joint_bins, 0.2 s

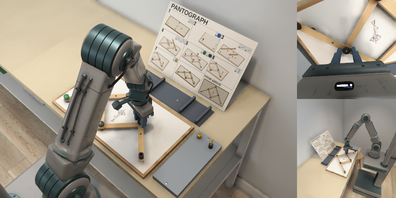R joints 6 28 20 127 -19 29 -137, 448 78 854, 0 0 -100, 24 97 0, 33. Torso joints 497. Camera -96 -452 1853, 49 44 -76, 65 -76 -2

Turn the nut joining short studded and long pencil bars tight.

139 130 141 128 114 130 89 77 128
